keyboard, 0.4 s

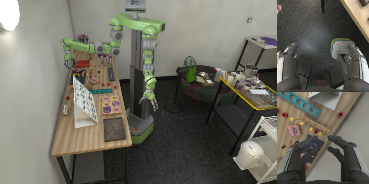R -627 845 1553, 0 100 0, -76 0 -65, 26, tips 18 -21 147, 18 21 147, -18 21 147, -18 -21 147. L 120 978 1162, 0 100 0, -81 0 59, 126, tips 18 74 147, 18 -74 147, -18 -74 147, -18 74 147. Base. Camera 1122, 2 58 81, 100 -4 0

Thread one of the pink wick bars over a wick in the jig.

R> a27 f43 w80 e10
